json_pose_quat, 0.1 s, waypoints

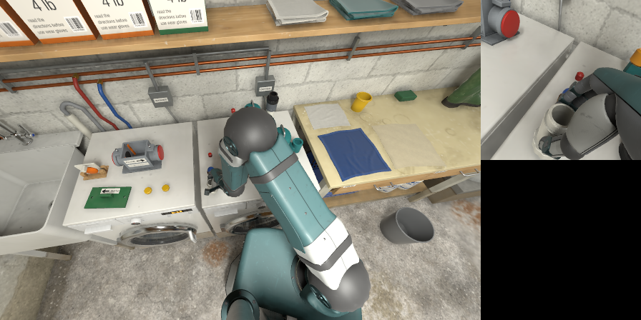R 329 419 73, -17 35 -92, 90 44 0, 38, tips 15 20 124, 21 73 125, 4 73 125. Base. Head 15 58. Camera 7 191 879, 51 14 -85, 26 -97 0
{"arm": {"position": [0.329, 0.419, 0.073], "rotation": [0.170, -0.518, -0.831, -0.107], "gripper": 0.038, "thumb": [0.015, 0.020, 0.124], "index": [0.021, 0.073, 0.125], "middle": [0.004, 0.073, 0.125]}, "base": [0.000, 0.000, 0.000], "head": [0.262, 1.012]}

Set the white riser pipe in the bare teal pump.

{"arm": {"position": [0.328, 0.419, 0.073], "rotation": [0.170, -0.524, -0.828, -0.108], "gripper": 0.021, "thumb": [0.016, 0.036, 0.121], "index": [0.021, 0.063, 0.123], "middle": [0.004, 0.068, 0.124]}, "head": [0.260, 1.010]}
